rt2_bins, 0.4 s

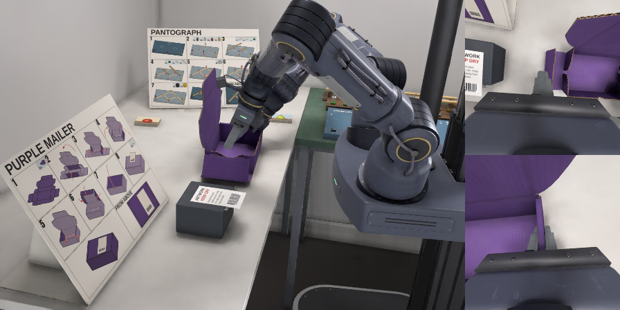R 467 -267 23, 63 -4 -78, -7 -100 0, 10. L 456 27 128, 38 -3 -93, -5 -100 1, 0. Base. Camera 332 1276 677, 8 -90 -42, -99 -11 4

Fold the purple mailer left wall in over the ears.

0 128 128 128 129 127 127 244 134 122 121 79 131 128 169 128 128 128
